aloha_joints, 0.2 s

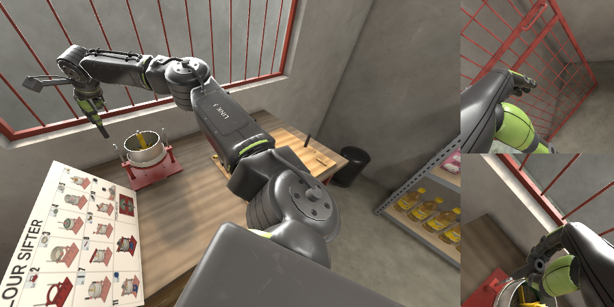R joints 108 33 -109 50 88 -60 34, 704 -324 331, 2 0 -100, 97 -24 1, 9, tips 15 34 124, 24 59 126, 7 57 125, -10 43 56, -22 42 51. L joints 83 77 -38 125 83 -106 51, 375 345 415, 1 0 -100, -98 -17 -1, 96, tips 15 12 123, 21 -106 124, 4 -106 125, -13 -107 122, -28 -104 102. Torso joints 465. Base. Head -63 42. Camera 61 -74 640, 33 -66 -67, -89 -45 0
[1.454, 1.342, -0.669, 2.187, 1.446, -1.852, 0.889, 1.00, 0.015, 0.012, 0.123, 0.021, -0.106, 0.124, 0.004, -0.106, 0.125, -0.013, -0.107, 0.122, -0.028, -0.104, 0.102, 1.890, 0.568, -1.904, 0.870, 1.533, -1.049, 0.590, 0.10, 0.015, 0.034, 0.124, 0.024, 0.059, 0.126, 0.007, 0.057, 0.125, -0.010, 0.043, 0.056, -0.022, 0.042, 0.051, 0.465, 0.000, 0.000, 0.000, -1.105, 0.732]

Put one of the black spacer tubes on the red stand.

[1.454, 1.341, -0.669, 2.187, 1.446, -1.853, 0.889, 1.00, 0.015, 0.012, 0.123, 0.021, -0.106, 0.124, 0.004, -0.106, 0.125, -0.013, -0.107, 0.122, -0.028, -0.104, 0.102, 1.848, 0.598, -1.908, 0.914, 1.499, -1.003, 0.624, 0.00, 0.016, 0.042, 0.122, 0.023, 0.054, 0.124, 0.006, 0.054, 0.124, -0.010, 0.043, 0.057, -0.022, 0.042, 0.051, 0.465, 0.000, 0.000, 0.000, -1.104, 0.732]
